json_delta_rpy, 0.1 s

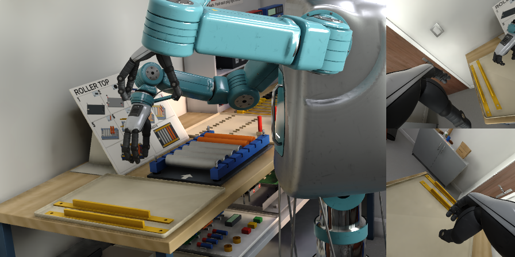R 509 -154 114, 0 0 -100, 33 94 0, 35, tips 15 22 125, 21 72 126, 4 72 126. L 412 90 336, 0 0 -100, -100 0 0, 96, tips 15 12 123, 21 -106 124, 4 -106 125. Base. Camera 139 1464 623, 13 -96 -26, -99 -12 -8

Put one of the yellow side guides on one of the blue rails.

{"base": {"forward": 11.7, "left": 23.3, "turn_left": -0.4}}
